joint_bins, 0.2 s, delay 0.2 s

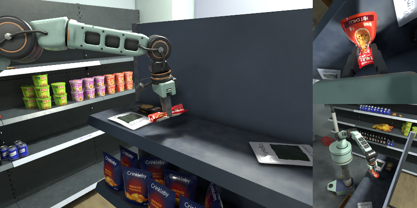R joints 60 55 -13 46 15 70 -9, 366 -691 66, 12 -12 -98, 88 47 5, 28. Torso joints 486. Camera -340 -740 322, 95 12 -29, 12 -99 -2

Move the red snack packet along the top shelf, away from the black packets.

137 134 136 121 127 126 95 88 128
